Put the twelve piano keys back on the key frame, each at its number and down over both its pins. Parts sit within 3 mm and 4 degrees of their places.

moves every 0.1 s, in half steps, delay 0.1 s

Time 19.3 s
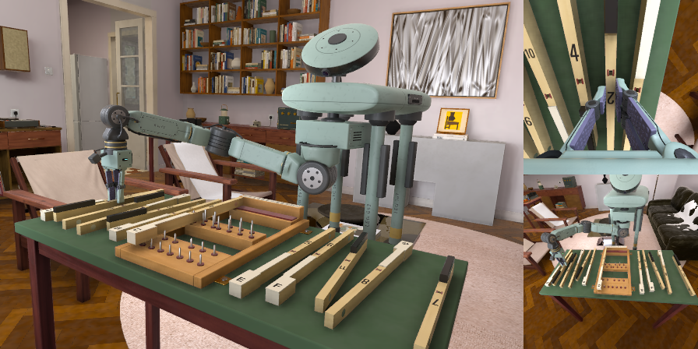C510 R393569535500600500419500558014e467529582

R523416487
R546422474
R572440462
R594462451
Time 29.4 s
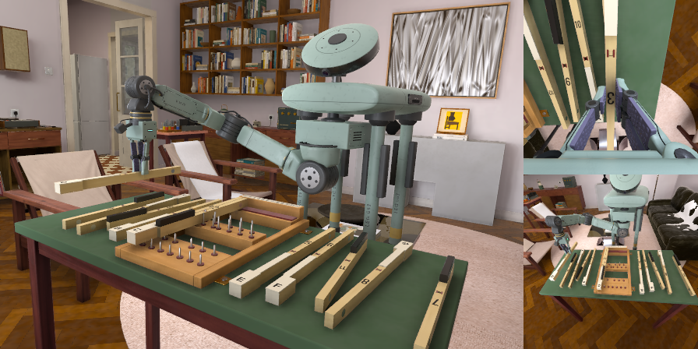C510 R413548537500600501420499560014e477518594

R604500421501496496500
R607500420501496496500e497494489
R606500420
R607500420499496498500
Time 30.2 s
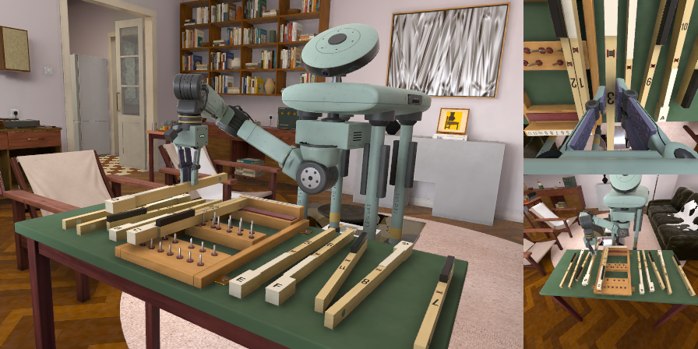C510 R459548503501600504417498556014e476510585

R578510441
R554514459
R530512476e487508479
R513508488e486516488
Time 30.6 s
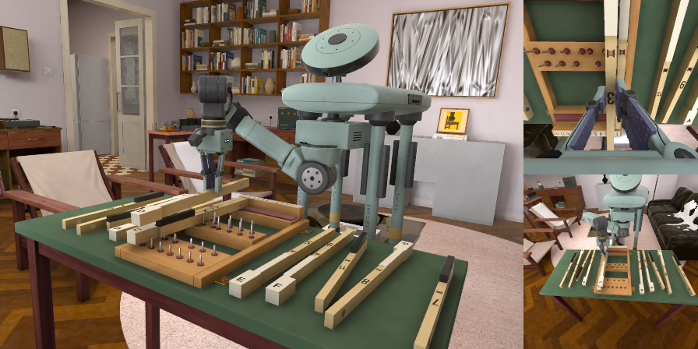C510 R473550493502600504416499555014e475508579

hold
hold
hold
R499504502
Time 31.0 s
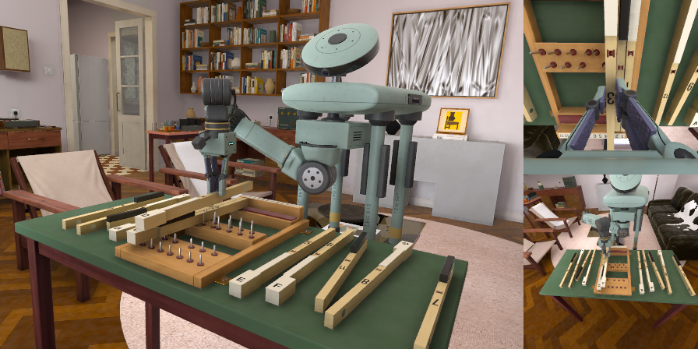C510 R475551492502600503416500555014e473510578

R499510502
R499516502
R499518504
R499516504
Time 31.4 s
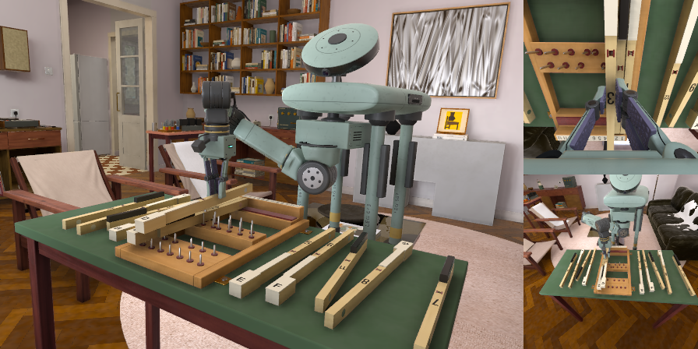C510 R474554492502600503416500555014e473511579

R499512502
R500512500
R500516500
R500522500
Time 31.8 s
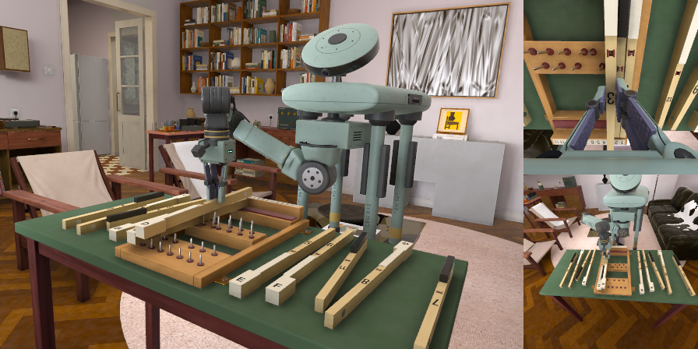C510 R474557492502600503416500555014e472513579

R500526500
R500522500
R500512500
R500506500
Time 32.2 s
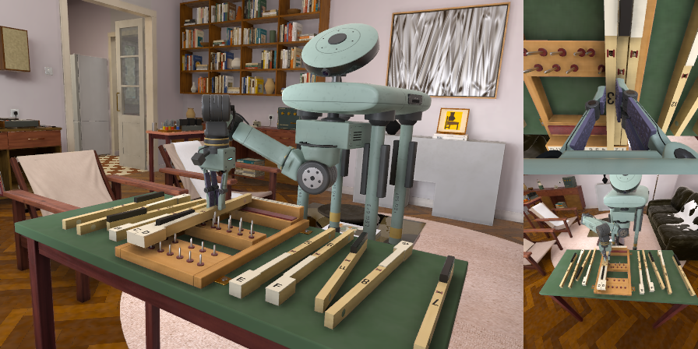C510 R474561492502600503416500555014e472514580

hold
hold
R500502500502500499510
hold
hold
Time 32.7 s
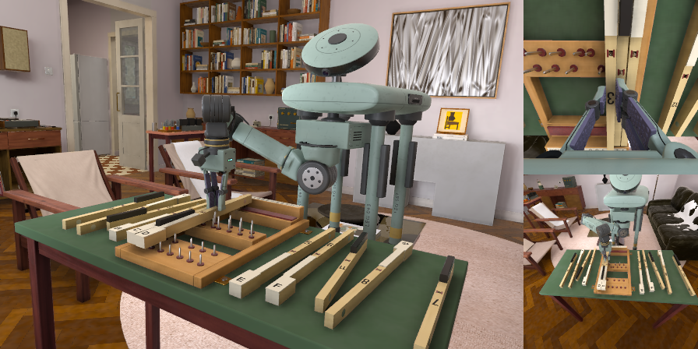C510 R474562492502600503416500555014e472514580

R500502500
hold
hold
hold
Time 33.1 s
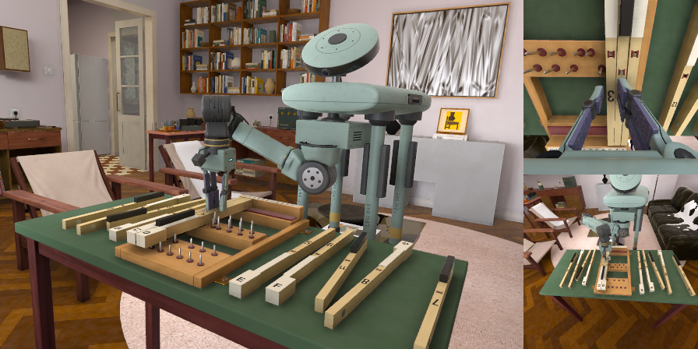C510 R474561492502600504416500555024e472514579

hold
R498496501
R496490501
R485476505
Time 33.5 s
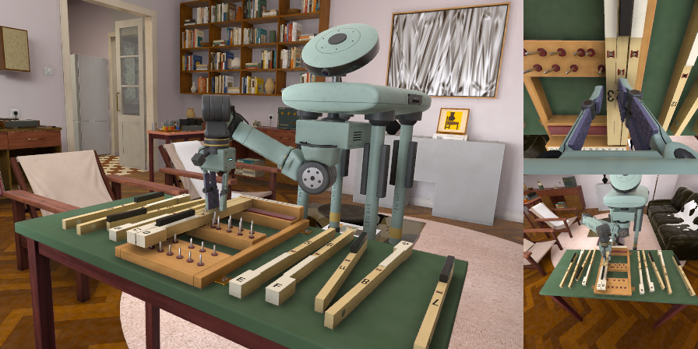C510 R474561492502600504416500555024e472514579

R470464511
R443466519498500501500
R420478526
R399490532
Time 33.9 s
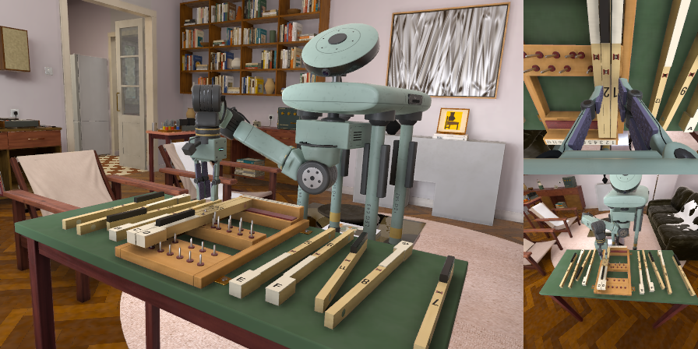C510 R466555495502600503416500555024e473513581

R393498534499500502500
R388500536
R388500538499498502500
R388502538
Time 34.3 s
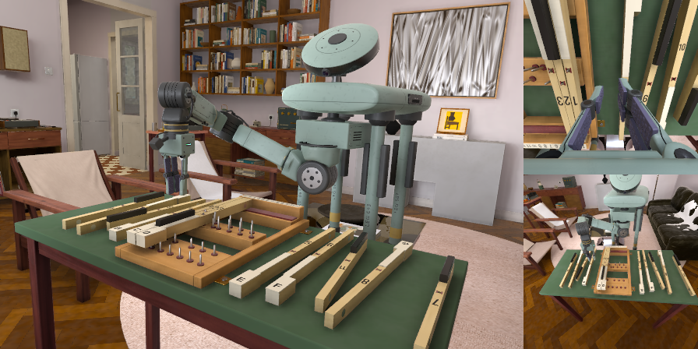C510 R441554503502600502416501554024e471518583

R386502536
R389502535499500504500
R388506536
R389520535499498502500
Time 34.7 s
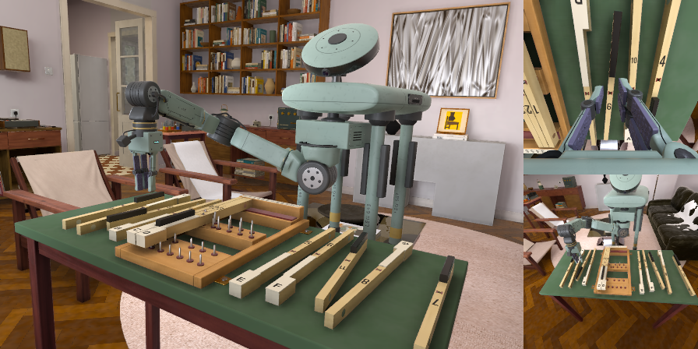C510 R421554510501600501416501554024e470520580

R391534533499498502500
R408548528
R429552521
R454540514
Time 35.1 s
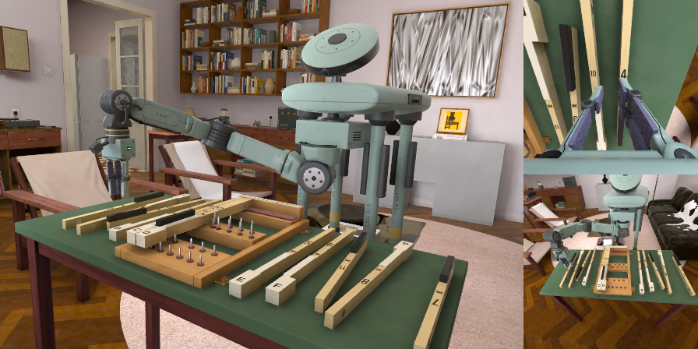C510 R401561517502600500416501554024e466524574

R475524506
R492510500
hold
R500500500
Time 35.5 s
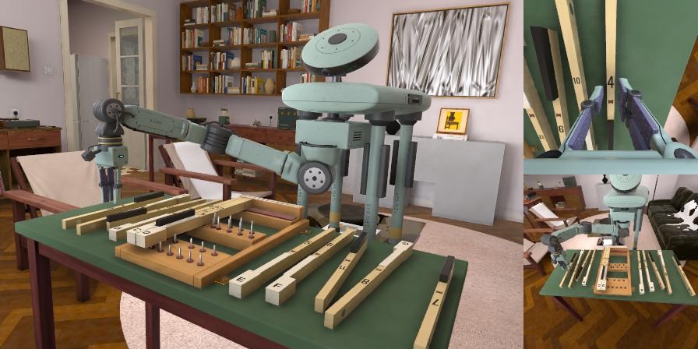C510 R396566518501600500416500553024e464527571

hold
R500500500
R500508500
R500518500
R500526500
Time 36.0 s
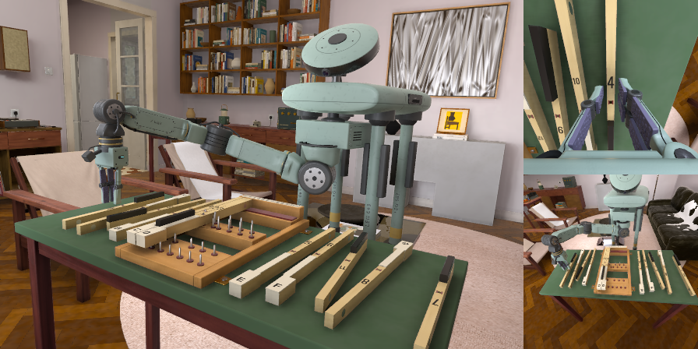C510 R396567518500600500415500553024e465527572

R500528500
R500522500
R500512500
R500506500
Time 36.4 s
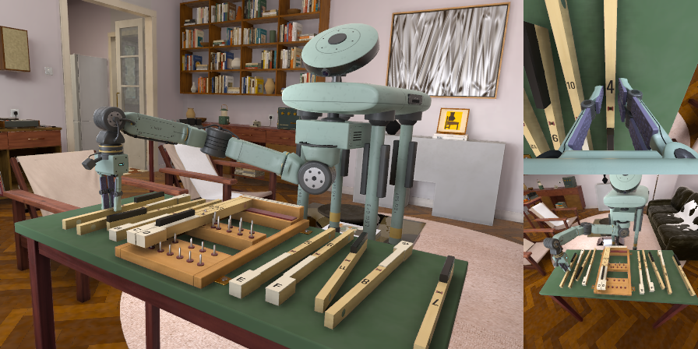C510 R396572518500600501416500554024e464530573

hold
hold
hold
R499498498498500501476
hold
